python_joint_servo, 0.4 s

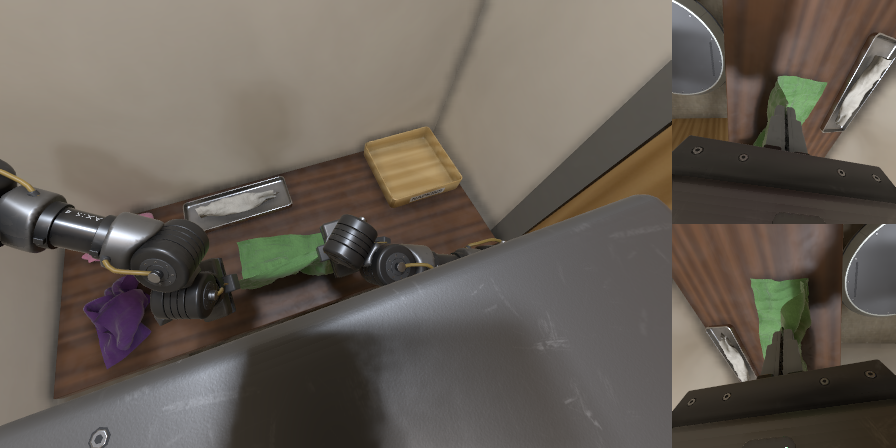R joints 14 23 -66 125 27 -101 132, 359 -102 166, 33 5 -94, -94 1 -33, 2. L joints 77 15 -126 127 -66 -53 109, 362 141 166, 33 -9 -94, 94 -1 33, 2. Torso joints 942. Base. Camera 110 -22 818, 43 -16 -89, -34 -94 0
right.servo_j([0.244, 0.395, -1.160, 2.187, 0.479, -1.763, 2.310])
right.gripper.move(0.002)
left.servo_j([1.346, 0.259, -2.197, 2.225, -1.160, -0.926, 1.903])
left.gripper.move(0.002)
torso.move(0.942)
base.move(0.000, 0.000, 0.000)

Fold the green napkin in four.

right.servo_j([0.271, 0.403, -1.125, 2.192, 0.479, -1.694, 2.269])
right.gripper.move(0.003)
left.servo_j([1.426, 0.262, -2.175, 2.276, -1.200, -0.971, 1.941])
left.gripper.move(0.003)
